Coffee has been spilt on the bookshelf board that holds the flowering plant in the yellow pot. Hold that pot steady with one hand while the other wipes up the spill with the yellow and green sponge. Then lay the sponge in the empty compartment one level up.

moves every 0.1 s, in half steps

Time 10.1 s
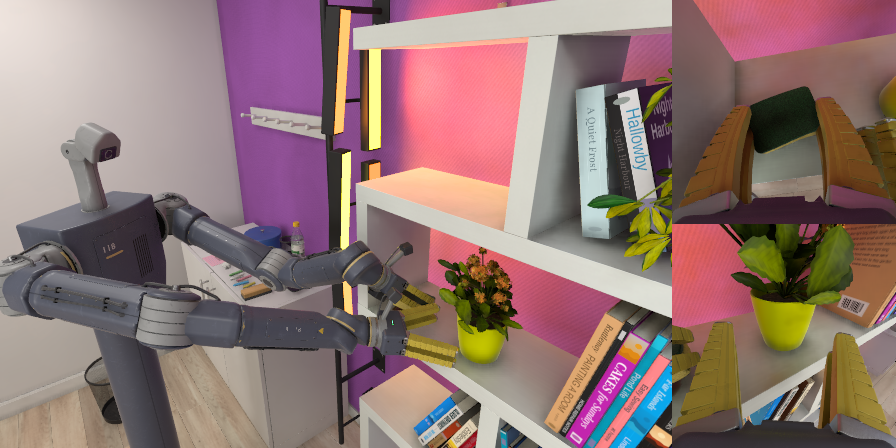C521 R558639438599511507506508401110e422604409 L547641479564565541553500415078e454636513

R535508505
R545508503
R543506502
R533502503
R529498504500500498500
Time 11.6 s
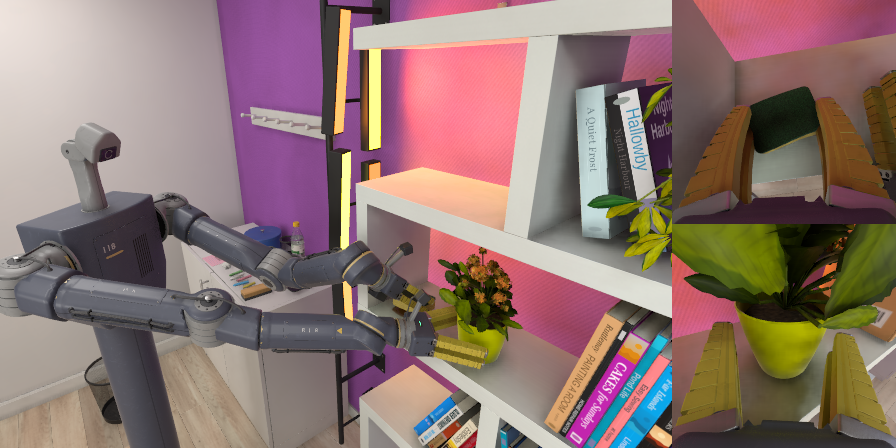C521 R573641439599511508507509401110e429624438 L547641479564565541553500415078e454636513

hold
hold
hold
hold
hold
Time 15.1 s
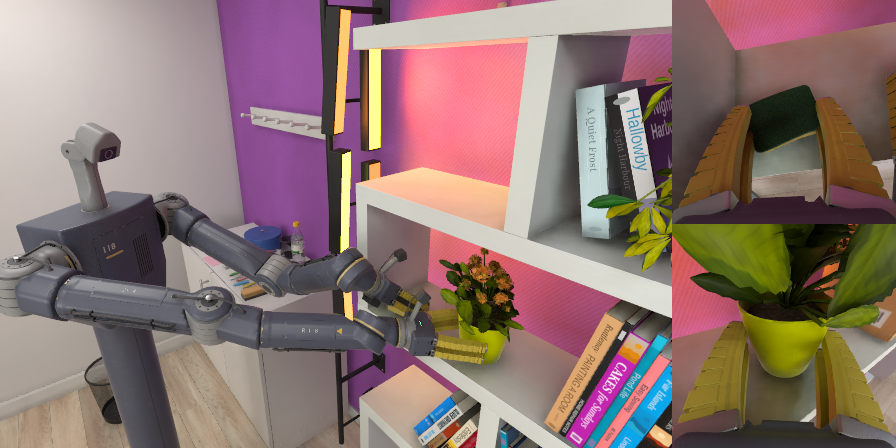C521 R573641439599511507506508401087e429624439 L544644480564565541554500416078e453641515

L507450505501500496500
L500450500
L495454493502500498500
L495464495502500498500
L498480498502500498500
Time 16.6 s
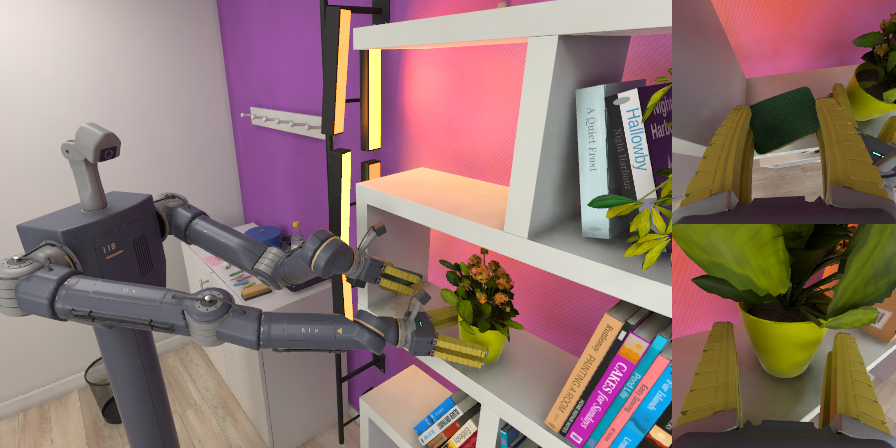C521 R573641439599511508507508401110e429624438 L535619468576550542552493415078e453632508

L463422443501504492500
L479450467
L492482489
hold
hold
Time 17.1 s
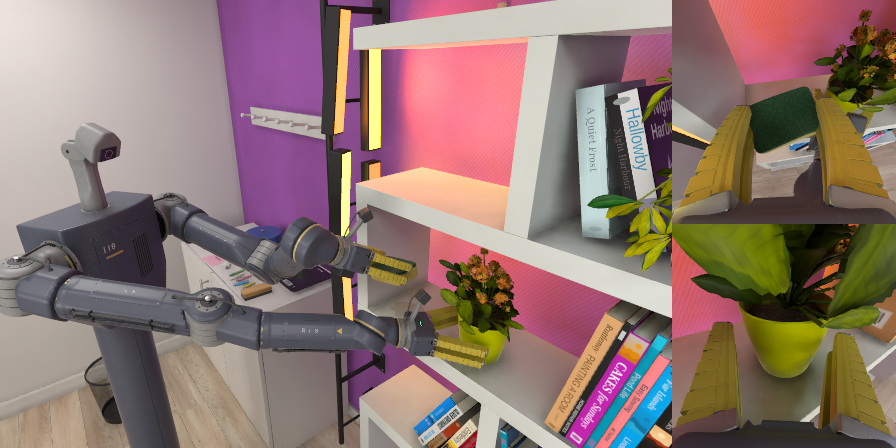C521 R573641439599511508507508401110e429624438 L530608461578547541550492414078e450624502

hold
hold
hold
hold
hold
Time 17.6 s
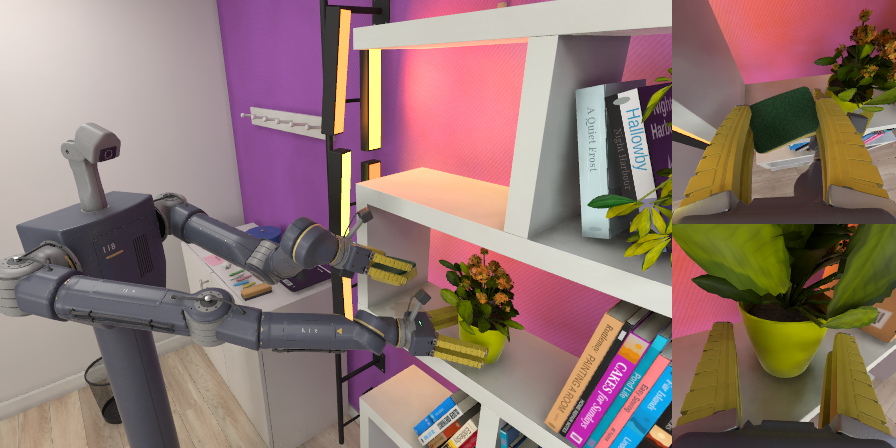C521 R573641439599511508507508401110e429624438 L530608460578547541550492414078e450625502

hold
hold
hold
hold
hold
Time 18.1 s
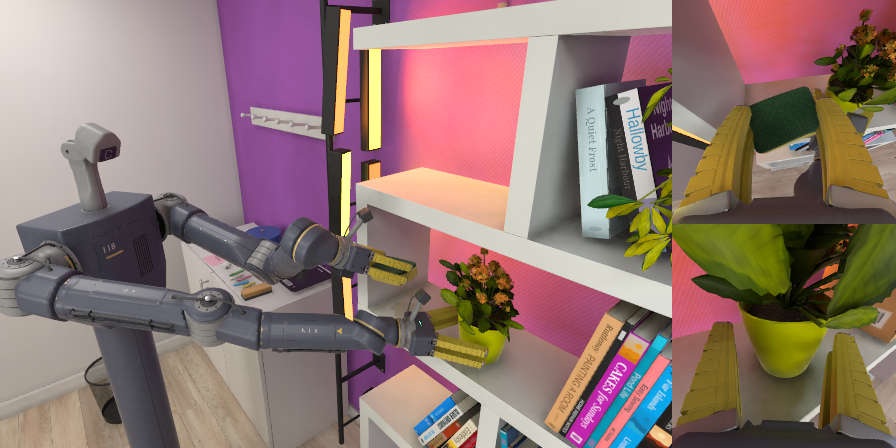C521 R573641439599511508507508401110e429624438 L530608460578547541550492414078e450625502

hold
R496508503e497504478 L492474485502500500500
R490506501e487518443 L477436465502502498500
R473502498e476544409 L467410454502504498500
R459494494e462568395 L468402460502504500500
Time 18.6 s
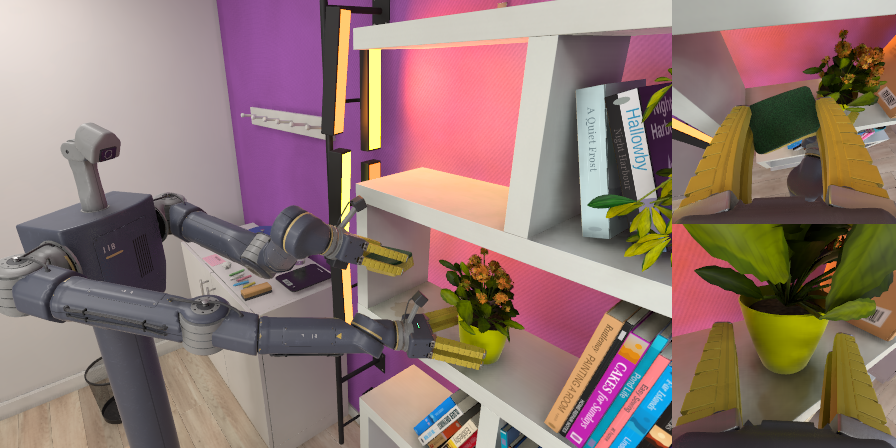C521 R572641439599509508507508401110e428625431 L526597455579546541549492413078e448616497

R436492493e446590373 L475400469500506502500
R408488482e429600349 L476396475501506504500
R386480467e417596341 L481394485501506504500
R383476461e416576359 L487392494501508504500
R399478461e429546391 L500394510501508506500
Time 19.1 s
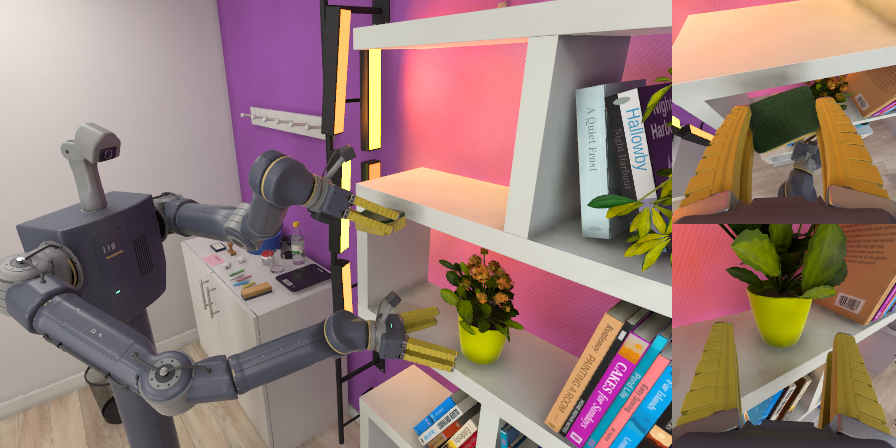C521 R554639435599512507506509401110e414642404 L521570449580548537545495411078e441591491

R424484465e443524420 L512398525499510508500
R443488468e457512440 L528412540500512510500
R451492471e462508451 L543428554500512510500
R467494481e475504465 L558452562499514508500
R480496489e485502480 L569476568499516508500
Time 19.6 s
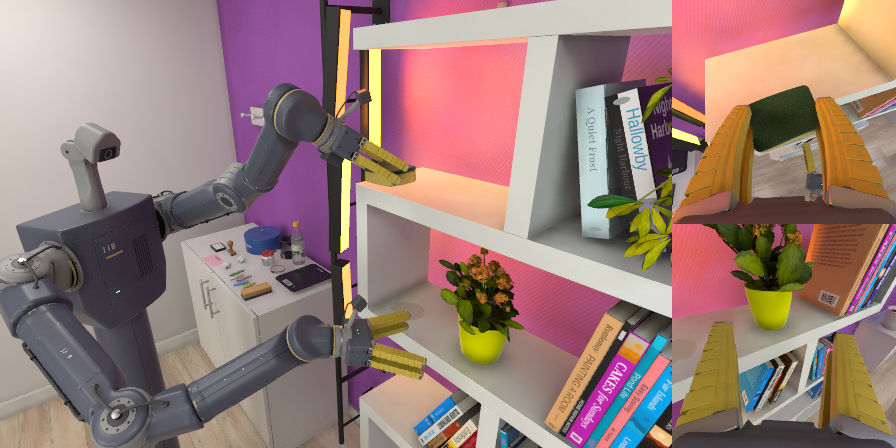C521 R538636427599511508507508401110e402646388 L528549460578555529536498407078e438568497

R491498495e493500491 L578504571499516508500
R498500498e497500496 L579524567499516506500
L573536556501514504500
L561540545500510502500
L541534530500508502500
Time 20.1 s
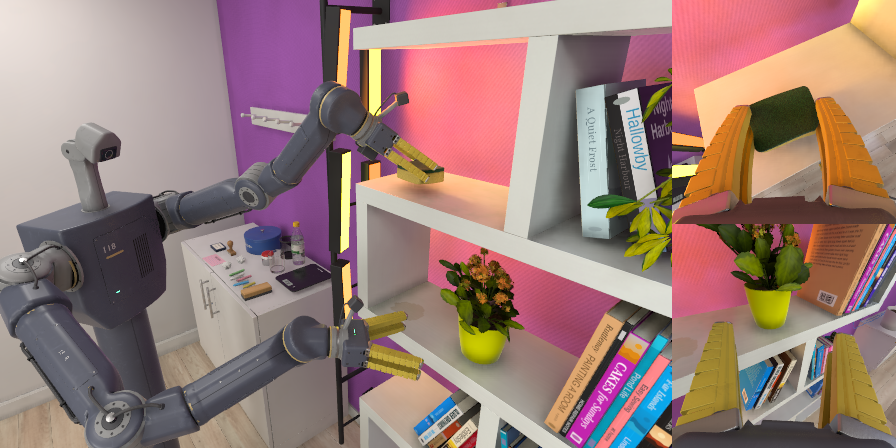C521 R537636426599511508507508401110e401646387 L547555476578560519524500403078e449572509

L527528518
L518524511
L511522506
L507516505
hold
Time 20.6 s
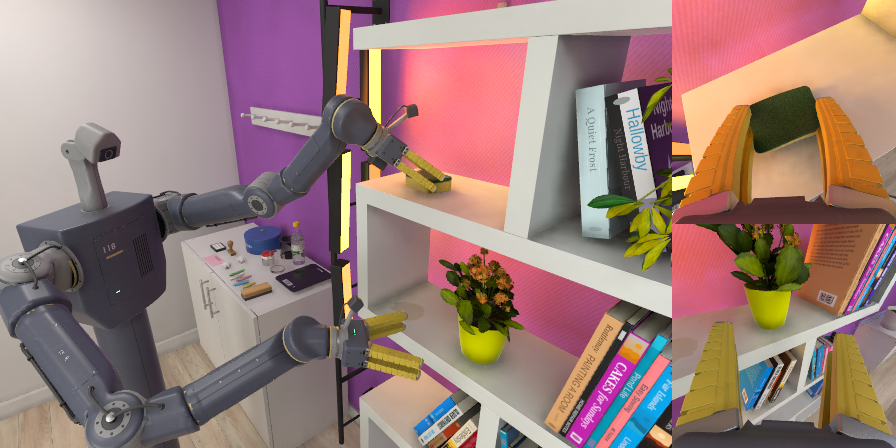C521 R537636427599511508507508401110e401646387 L552561480578560517522500402078e453579511

hold
hold
L500502498500502500532
hold
hold
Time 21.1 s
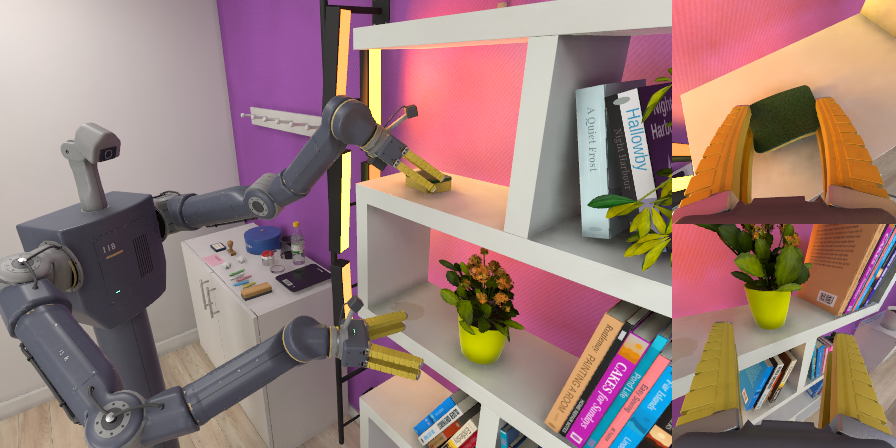C521 R537636427599511508507508401110e401646387 L552561479578560517521500402078e453579511

hold
L500500500
hold
hold
hold
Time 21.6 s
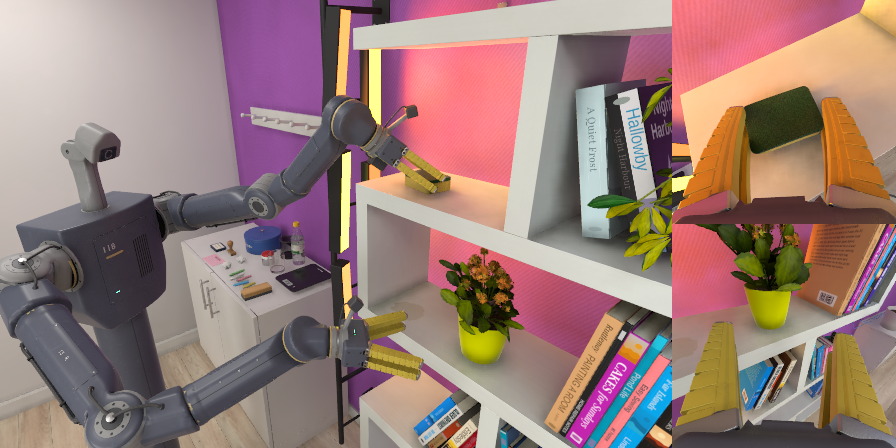C521 R537636426599511508507508401110e401646387 L552561479578560517521500402095e453579511

hold
hold
hold
L496498499
L488494498
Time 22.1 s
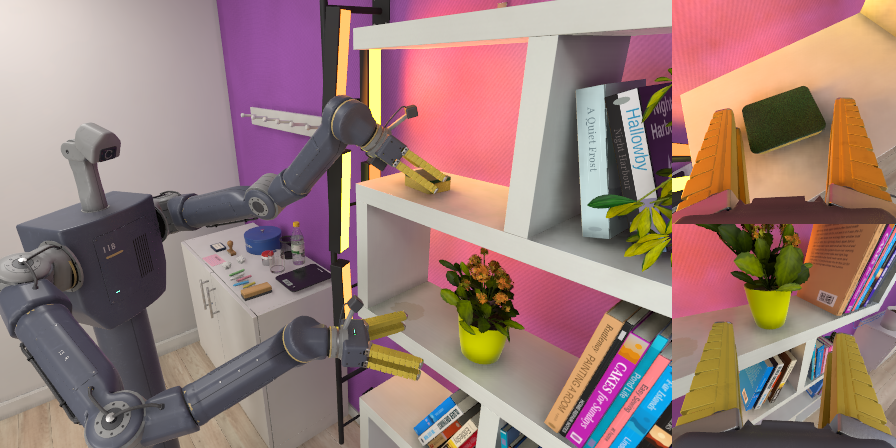C521 R537636426599511508507508401110e401646387 L552561479578560517521500402110e453580511

L473486494
L458478490
L441472487502498498500e504514501
L427472485501498496500e509520505
L420474482501500494500e509522507
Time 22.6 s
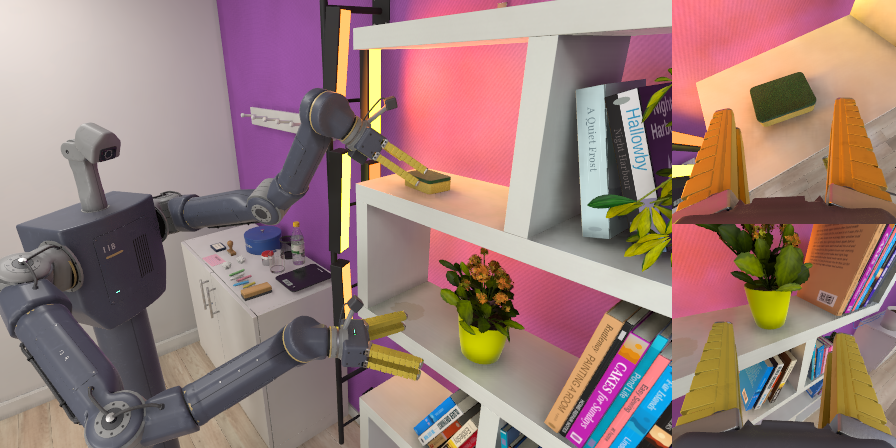C521 R537636426599511508507508401110e401646387 L539555477579558517521500402110e454584511

L418476482503500491500e509518509
L425480483503500491500e508508513
L437484485501500494500
L454488491501498496500
L471490496502498498500
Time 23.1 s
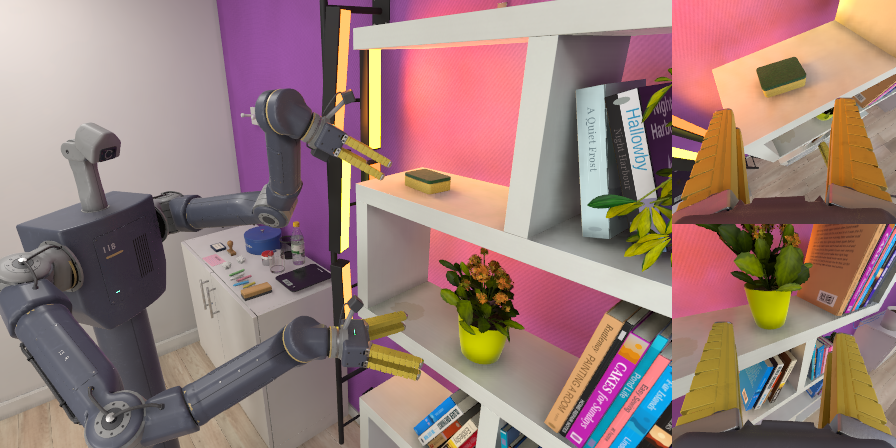C521 R537636426599511508507508401110e401646387 L521550472584551518521500402110e457587514

L486496498
hold
hold
hold
hold
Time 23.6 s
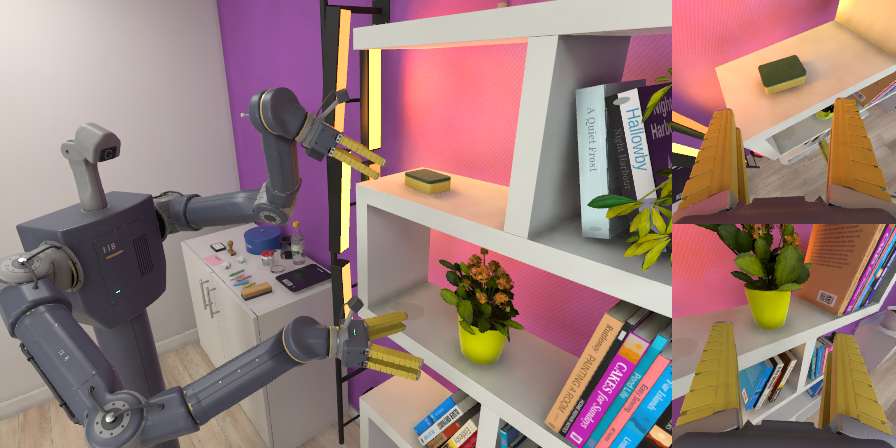C521 R537636426599511508507508401110e401646387 L519550472584551518521500402110e457585515

hold
hold
hold
hold
hold
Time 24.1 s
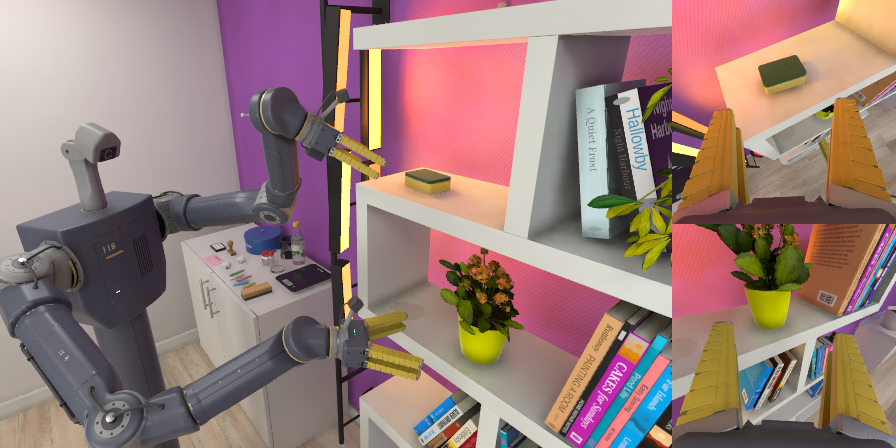C521 R537636426599511508507508401110e401646387 L519550472584552518521500402110e457585515

hold
hold
hold
hold
hold
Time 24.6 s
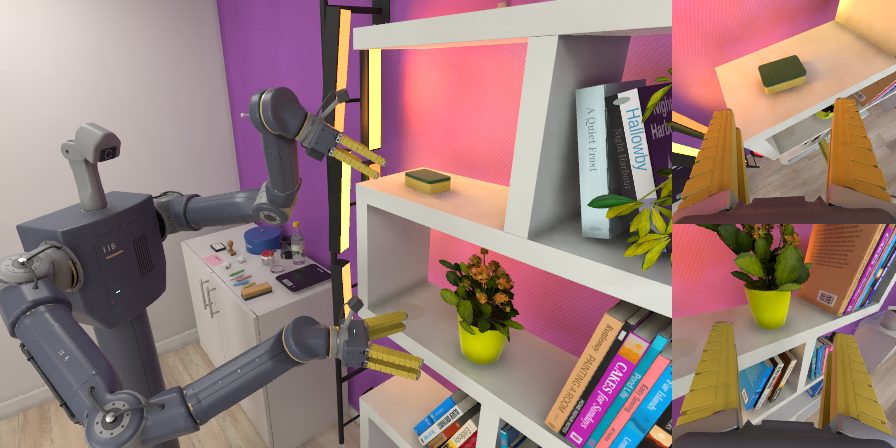C521 R537636426599511508507508401110e401646387 L519550472584552518521500402110e457585515

hold
hold
hold
hold
hold
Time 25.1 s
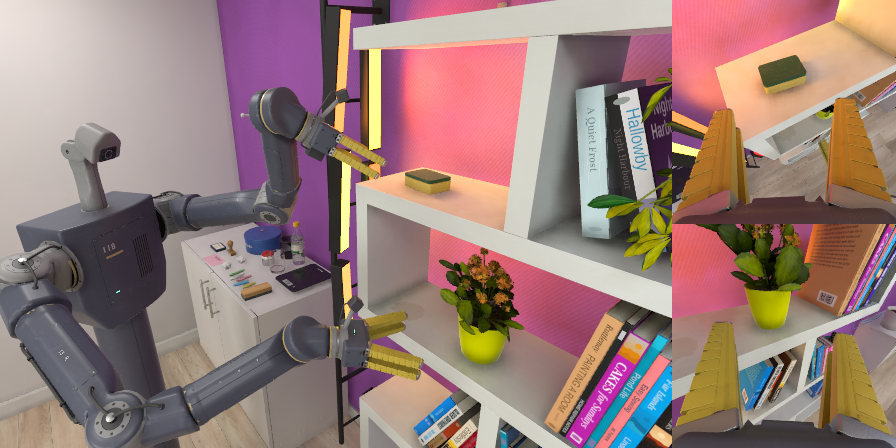C521 R537636426599511508507508401110e401646387 L519550472584552518521500402110e457585515

done
